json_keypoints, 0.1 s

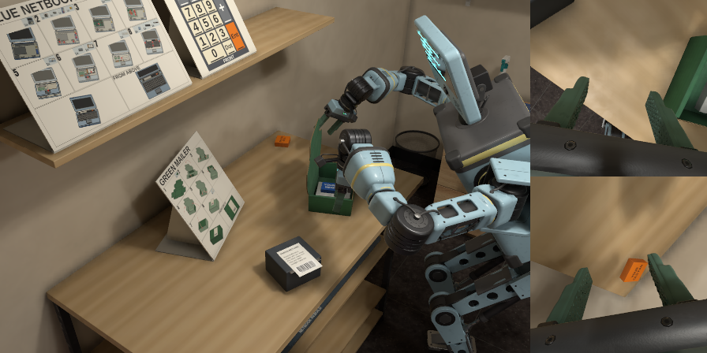R 588 -294 119, 59 1 -81, 67 55 50, 64. L 522 189 141, 18 1 -98, -1 -100 -1, 65. Base. Camera 523 1472 1075, 14 -82 -55, -99 -15 -2
{"right": {"points": [517.4, -294.9, 215.6, 560.0, -316.5, 97.8, 616.3, -270.6, 139.5]}, "left": {"points": [500.0, 187.6, 259.2, 521.3, 146.1, 140.8, 521.9, 231.0, 141.6]}, "base": [0.0, 0.0, 0.000]}

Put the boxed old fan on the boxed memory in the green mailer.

{"right": {"points": [535.4, -305.6, 208.9, 570.1, -316.0, 86.4, 638.9, -291.9, 135.2]}, "left": {"points": [499.9, 187.5, 259.4, 521.6, 146.0, 141.0, 521.5, 230.9, 141.7]}, "base": [-0.3, 0.1, 0.000]}
